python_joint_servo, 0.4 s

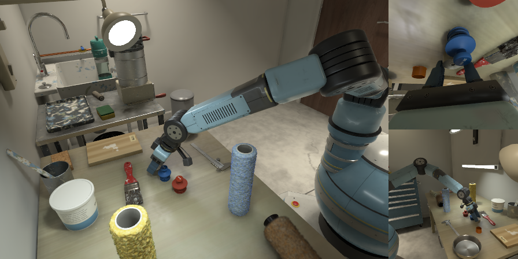R joints -67 65 -54 90 61 27 -2, 874 402 32, 51 -4 -86, 8 100 0, 46. Camera 522 1000 605, 27 -81 -53, -95 -30 -2
arm.servo_j([-1.171, 1.126, -0.943, 1.569, 1.057, 0.474, -0.031])
arm.gripper.move(0.046)

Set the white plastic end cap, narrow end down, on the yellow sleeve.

arm.servo_j([-1.176, 1.061, -0.980, 1.552, 1.035, 0.490, -0.075])
arm.gripper.move(0.040)
